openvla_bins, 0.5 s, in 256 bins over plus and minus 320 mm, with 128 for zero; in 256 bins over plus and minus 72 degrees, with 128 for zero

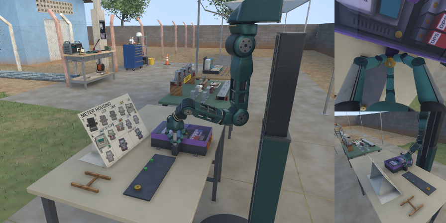R 43 166 1223, 1 89 45, 83 25 -50, 20, tips 0 -18 151, 15 9 151, -17 10 151. Base. Camera 646, 0 -94 -34

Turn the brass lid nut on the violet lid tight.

128 128 128 127 161 140 41 128 131 125 125 126 123 131 126 123 128 128 128
